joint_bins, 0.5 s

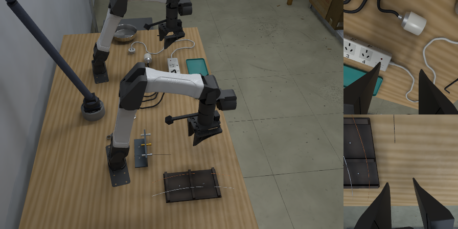R joints -7 14 91 75 89 -10, 348 -342 109, -1 1 -100, -4 100 1, 46. L joints 0 26 75 80 89 3, 398 296 110, -3 -1 -100, -5 100 -1, 75. Camera 75 -1045 1028, 18 67 -72, 96 -27 0

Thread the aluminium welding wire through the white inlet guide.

60 79 192 109 127 55 98 128 128 128 128 128 128 255
